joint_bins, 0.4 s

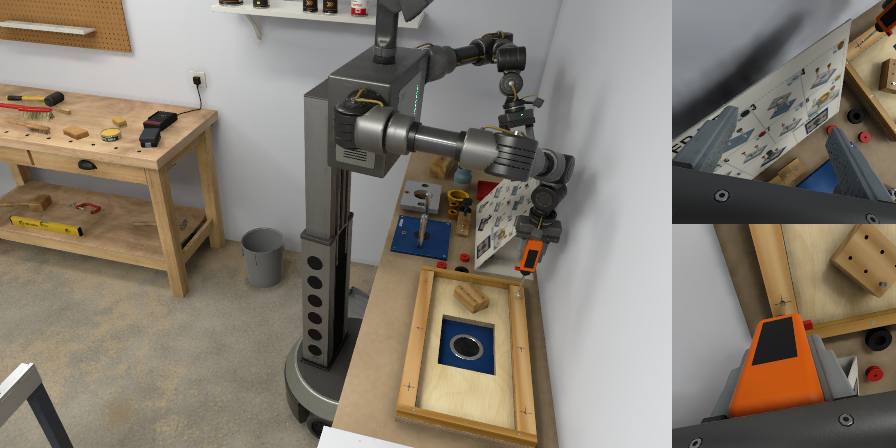R joints 92 6 -116 79 -65 7 64, 555 -80 201, 0 1 -100, -98 -18 0, 42. L joints 95 59 -84 139 -72 -11 -49, 453 256 371, 40 -31 -86, -62 -78 0, 80. Torso joints 930. Base. Camera 482 -1335 1064, -32 76 -56, 91 41 2

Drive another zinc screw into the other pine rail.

127 128 128 127 128 128 128 74 128 128 128 128 128 128 128 184 128 128 128 128
